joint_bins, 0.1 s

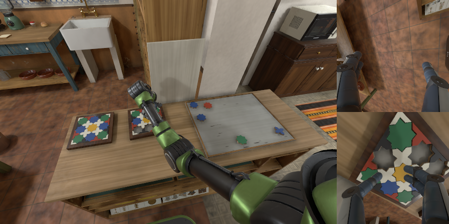R joints -22 43 69 -36 -94 -121, 699 -36 859, -1 1 -100, -70 71 1, 46, tips 0 -32 145, 12 31 146, -12 31 146. L joints 73 -20 119 0 -112 -1, 166 492 650, 13 42 -90, -27 -86 -44, 126, tips 0 75 145, 12 -74 147, -12 -74 146. Torso joints 494. Base. Head -12 47. Camera 111 -15 1499, 66 -14 -73, -21 -98 0

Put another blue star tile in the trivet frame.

138 128 128 128 128 128 94 128 128 128 128 128 128 128 128 128 128 128 128 128 128 128 255 128 128 128 128 128 128 128 128 128 128 128 128 128 128 128
